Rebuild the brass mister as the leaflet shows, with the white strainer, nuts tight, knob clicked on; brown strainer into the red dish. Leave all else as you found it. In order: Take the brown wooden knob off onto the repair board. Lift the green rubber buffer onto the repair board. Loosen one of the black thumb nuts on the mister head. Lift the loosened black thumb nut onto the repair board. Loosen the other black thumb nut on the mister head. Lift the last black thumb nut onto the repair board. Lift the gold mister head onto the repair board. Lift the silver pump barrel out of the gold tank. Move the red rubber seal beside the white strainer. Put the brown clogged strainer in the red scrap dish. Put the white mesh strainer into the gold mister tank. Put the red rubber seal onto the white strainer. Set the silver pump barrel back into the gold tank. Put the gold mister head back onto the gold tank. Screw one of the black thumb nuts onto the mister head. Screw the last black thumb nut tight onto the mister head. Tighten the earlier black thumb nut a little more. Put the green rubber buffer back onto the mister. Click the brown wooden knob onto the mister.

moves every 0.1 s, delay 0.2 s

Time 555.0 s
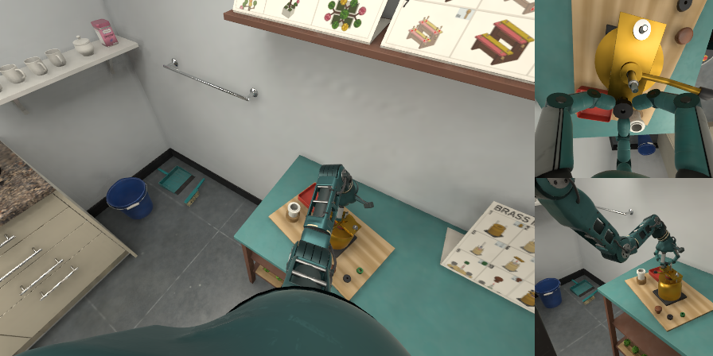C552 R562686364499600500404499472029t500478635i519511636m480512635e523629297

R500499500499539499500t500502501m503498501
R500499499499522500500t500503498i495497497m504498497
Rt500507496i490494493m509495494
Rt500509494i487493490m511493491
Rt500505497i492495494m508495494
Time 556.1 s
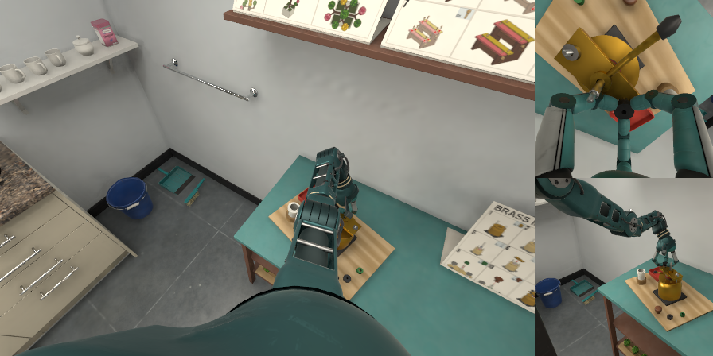C552 R562686363500600499413501550023t500481635i517510636m481511635e526613312

Rm504498498
Ri495498497
R500499501500493500500
R500499501500479500500
R499499502500463500500
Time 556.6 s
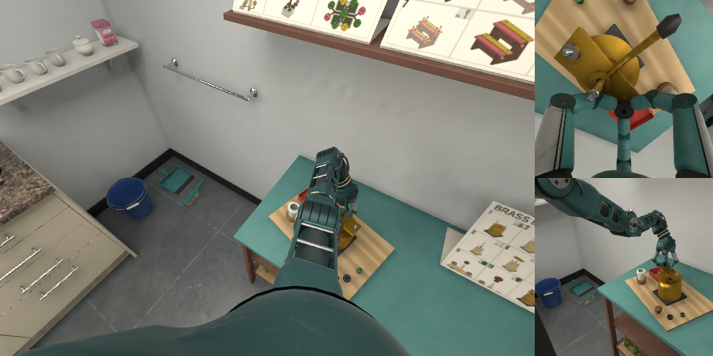C552 R562685364500600500413500549024t500481636i517510636m482511636e526613312

R499500501500449501500
R499500501501441501500
R499500501501438500500
R499499501501445499500t500501499i498499499m502499499
R499499500501455499500t500500501i499500500m501500500
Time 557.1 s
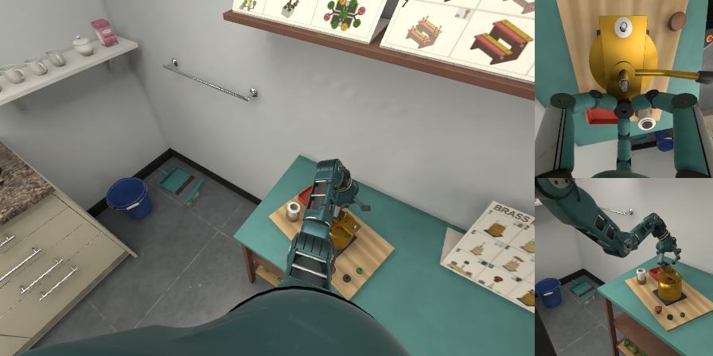C552 R562685364499600499404499472024t500480636i517510636m482511636e523627299

Rt500499500i501500500m499500500
R500500500500507500500t500498500i501501500m498501500
R500501500500533501500t500498499i502501499m497502500
R500501500500550500500m498501500
R500500500499558500500t500499500
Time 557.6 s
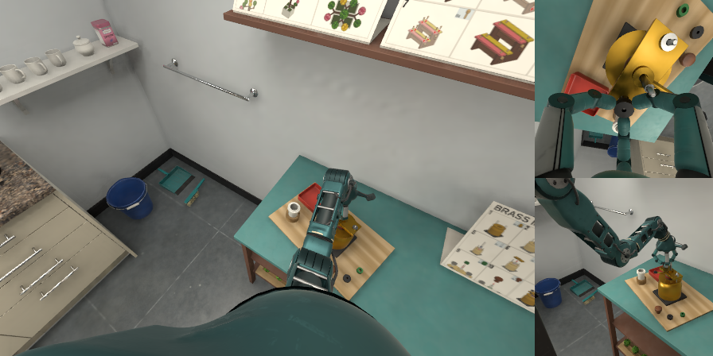C552 R562685364500600500421500438027t500478636i519511637m481511636e523633292

R500499501499561499500t500499500
R501499500499556499500t500500501m501499501
R501499500499546499500t500505498i494497497m506497497
R501499499500523500500t500502500i499499500m501499500
R500499499500493500500t500503499i496498499m504498498
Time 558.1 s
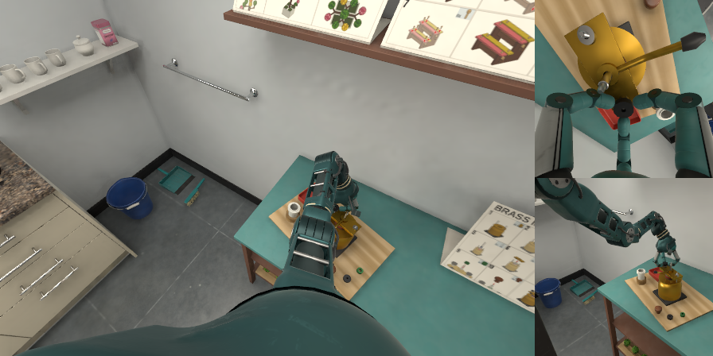C552 R562685364500600500405500532029t500477636i520512636m480512636e524620306

R499500500500467500500t500508496i489494493m510494494
R499500500500450500500t500513492i482490487m517490488
R500500500500441500500i485491489m514492490
R500499499500439500500t500509494i487493491m512493492
R500499500501444500500t500505497i493496496m506496496
